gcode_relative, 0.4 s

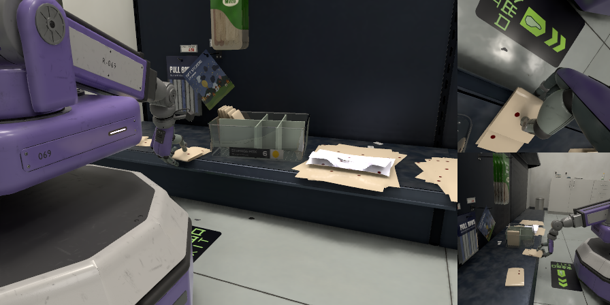R -33 571 177, 1 79 -61, -25 -59 -77, 19, tips 15 21 122, 15 74 123, 6 36 86, -9 32 78, -18 32 70. Camera 607 -378 534, -42 86 -29, 90 44 -2

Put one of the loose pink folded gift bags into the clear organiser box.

G91 G1 X0.9 Y5.8 Z8.8 A0.0 B0.0 C0.0 S9.2
M100 (thumb) -0.1 6.1 0.0
M100 (index) 0.0 -9.1 -0.3
